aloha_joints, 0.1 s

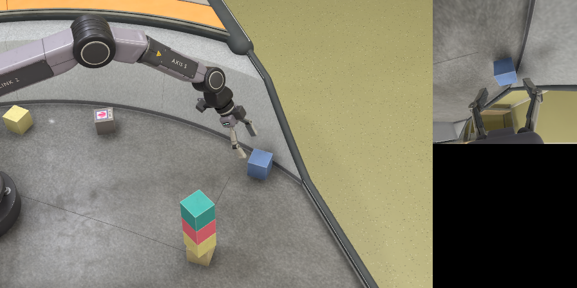R joints -41 72 59 -38 31 69, 536 388 92, 50 1 -87, -5 100 -1, 68. Camera 867 -487 1113, -29 61 -74, 91 41 -1
[-0.723, 1.252, 1.031, -0.666, 0.542, 1.198, 0.74]

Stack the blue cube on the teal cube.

[-0.717, 1.270, 1.002, -0.641, 0.547, 1.171, 0.74]
